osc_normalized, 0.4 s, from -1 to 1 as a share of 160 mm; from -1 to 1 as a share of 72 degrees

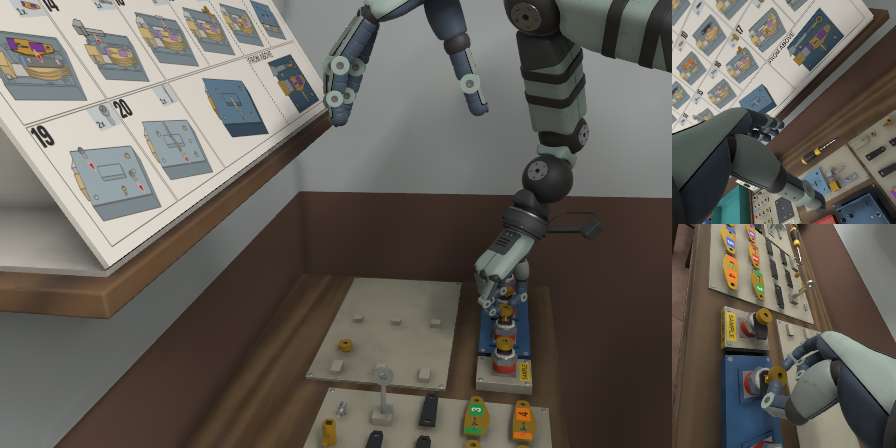R 352 -359 860, -3 0 -100, 81 58 -2, 8, tips 15 24 90, 15 53 92, 6 37 53, -9 36 47. L 487 21 1233, 0 0 -100, -100 0 0, 81, tips 13 10 103, 18 -89 104, 3 -89 105, -11 -90 102. Base. Camera 494 501 1320, 10 -93 -34, -99 -9 -6

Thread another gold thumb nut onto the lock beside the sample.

[0.003, -0.001, -0.033, 0.000, 0.000, 0.000, 1.00, 0.000, 0.000, 0.000, 0.000, 0.000, 0.000, 0.000, 0.000, 0.000, 0.000, 0.000, 0.000, 0.000, 0.000, 0.000, 0.000, 0.000, 0.000, -1.00, 0.000, 0.000, 0.000, 0.000, 0.000, 0.000, 0.000, 0.000, 0.000, 0.000, 0.000, 0.000, 0.000, 0.000, 0.000]
